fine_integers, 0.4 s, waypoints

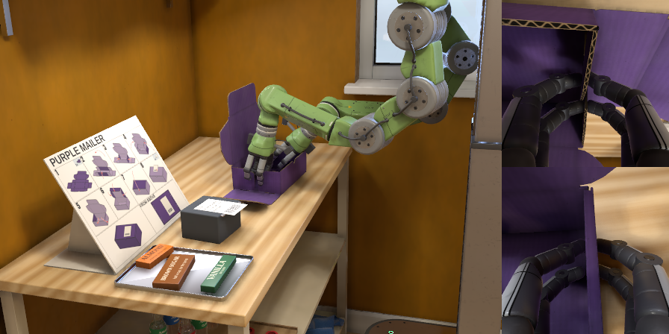R 533 -138 28, 70 -5 -72, -10 -99 -3, 5, tips 18 -5 142, 18 17 143, -18 17 144, -18 -9 141. L 534 85 42, 24 -2 -97, 5 100 -1, 0, tips 19 4 145, 18 -9 140, -18 -6 139, -18 8 138. Base. Camera -42 1767 656, 31 -90 -31, -95 -32 -4
53278,-13807,2829,28921,-1594,11796,528,1836,-465,14237,1842,1663,14310,-1842,1734,14369,-1842,-853,14052,53386,8493,4224,688,28938,-187,0,1857,395,14506,1842,-943,14015,-1842,-620,13868,-1842,751,13844,0,0,0

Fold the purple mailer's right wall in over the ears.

52818,-14342,2692,28584,-1053,12154,0,1846,188,14008,1842,485,13928,-1842,220,13884,-1842,-559,14000,53631,8429,3744,687,29020,-180,0,1882,-877,13847,1842,463,13334,-1842,494,13313,-1842,-370,13311,11,3,2
